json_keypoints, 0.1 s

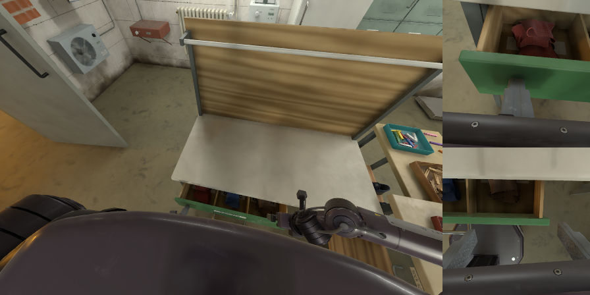R 262 -215 876, 24 2 -97, 9 -100 0, 110. L 246 217 735, 78 0 -63, 0 -100 -1, 0. Base. Head 12 56. Camera 118 14 1526, 55 11 -83, 20 -98 0
{"right": {"points": [233.0, -217.3, 992.4, 256.0, -150.3, 875.8, 267.8, -279.8, 876.2]}, "left": {"points": [152.6, 216.8, 809.7, 246.1, 207.0, 734.4, 246.1, 227.0, 734.6]}, "base": [0.0, 0.0, 0.000], "head": [0.201, 0.978]}

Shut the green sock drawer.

{"right": {"points": [234.1, -217.4, 992.3, 256.8, -150.4, 875.6, 268.7, -279.9, 876.0]}, "left": {"points": [178.8, 217.5, 809.3, 273.3, 208.2, 735.3, 273.3, 228.2, 735.4]}, "base": [-0.1, 0.1, 0.000]}
